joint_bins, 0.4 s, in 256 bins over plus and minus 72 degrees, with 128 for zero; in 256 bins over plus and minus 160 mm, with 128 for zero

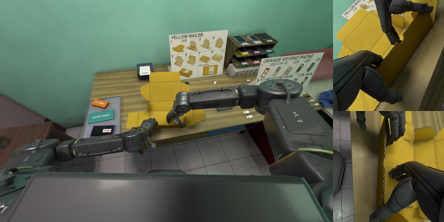R joints 78 28 -108 107 66 -60 28, 404 -47 36, -22 -36 -90, 49 76 -43, 81, tips 13 -11 103, 18 89 104, 4 89 105, -10 90 103, -23 87 86. L joints 30 48 -80 131 -7 -68 71, 371 81 28, 17 -6 -98, -93 32 -18, 56, tips 13 -5 105, 18 -74 105, 3 -73 105, -10 -74 102, -24 -75 92. Torso joints 751. Base. Head 1 57. Camera 122 2 607, 54 1 -84, 1 -100 0

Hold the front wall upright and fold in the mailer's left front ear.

128 128 128 128 128 128 128 255 128 129 128 128 128 128 127 129 128 128 128 128 128 128 128 137 139 135 140 140 134 120 177 128 128 128 128 128 128 128 128 128 128 128 128 128 128 128 128 128 128 128 128 128
